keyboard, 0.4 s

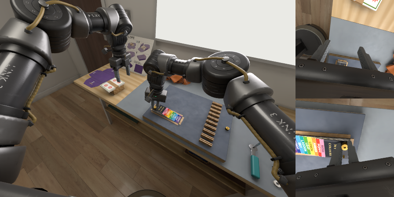R 44 491 443, 0 100 0, -96 0 28, 15. L -138 352 550, 0 100 0, 55 0 83, 71. Base. Camera 1350, 0 69 72, 100 0 0

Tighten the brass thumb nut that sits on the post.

R> s1 q24 z15
